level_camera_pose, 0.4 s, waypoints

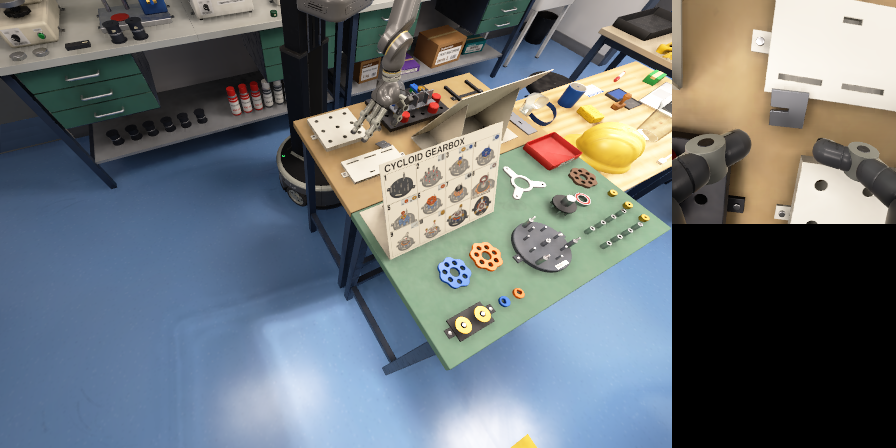R 215 685 875, 7 99 -13, -84 -1 -54, 49, tips 0 -39 164, 30 121 161, 0 33 161, -30 125 157. Base. Camera 1588, 3 84 54, 100 -4 0
R554671469507599487416499446049t500500500i500500500m500500500r500500500 B500500500

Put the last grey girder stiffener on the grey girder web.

R553678468507599485413499452047t500503493i500504496r500501500
